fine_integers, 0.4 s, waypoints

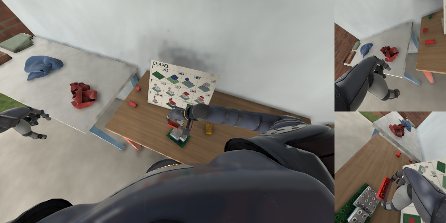R 358 -139 105, 0 0 -100, 72 69 0, 39, tips 15 10 124, 15 82 126, 6 45 62, -10 43 56, -22 42 51. L 398 369 318, 0 1 -100, -100 0 0, 40, tips 15 -9 124, 15 -84 126, 6 -43 74, -10 -40 66, -21 -39 59. Base. Head -17 60. Camera 114 -20 706, 48 -15 -87, -29 -96 0
35805,-13904,10538,-12322,-28849,-51,3928,1488,955,12436,1538,8242,12563,623,4523,6237,-1000,4346,5571,-2203,4199,5114,39778,36887,31845,-22195,22191,87,3961,1501,-928,12424,1531,-8446,12564,641,-4331,7430,-988,-4034,6560,-2112,-3859,5908,0,0,0,-2987,10488

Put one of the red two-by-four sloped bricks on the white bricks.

33964,-16143,8736,-14364,-27891,-40,2421,1599,2802,12239,1704,6479,12343,626,4442,6291,-1010,4372,5545,-2167,4203,5129,39786,36889,31842,-22192,22184,92,3970,1517,-925,12460,1534,-8464,12564,639,-4332,7440,-996,-4023,6531,-2105,-3885,5828,-1,0,-2,-2962,10481
